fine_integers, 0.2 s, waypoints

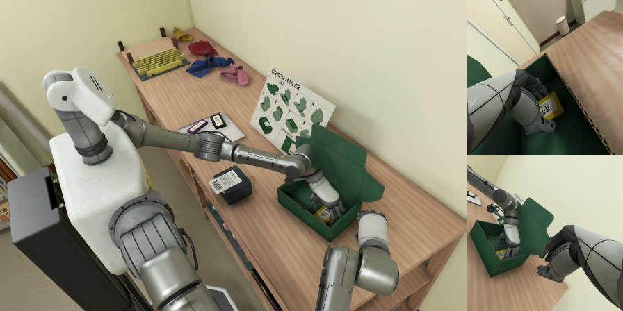R 577 -345 211, 36 31 -88, 67 57 47, 16, tips 16 34 134, 25 66 135, 6 67 135, -11 68 131. L 632 -144 20, 0 0 -100, -17 98 0, 55, tips 13 -14 134, 25 -85 135, 7 -85 135, -12 -85 132. Base. Camera 92 -659 1016, 30 67 -68, 85 -51 -13
57669,-34510,21096,11998,26039,6576,1578,1592,3448,13395,2476,6624,13510,609,6667,13498,-1093,6772,13098,63233,-14422,1997,2750,-31293,-48,5466,1257,-1395,13403,2524,-8464,13525,689,-8498,13520,-1218,-8505,13168,0,0,0

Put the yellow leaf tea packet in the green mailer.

57657,-34513,21103,11997,26037,6573,1592,1624,3440,13395,2476,6643,13516,608,6740,13534,-1095,6766,13101,63222,-14440,2008,2749,-31293,-48,6437,1212,-1026,13402,2524,-9044,13526,689,-9077,13520,-1218,-9188,13168,0,3,1
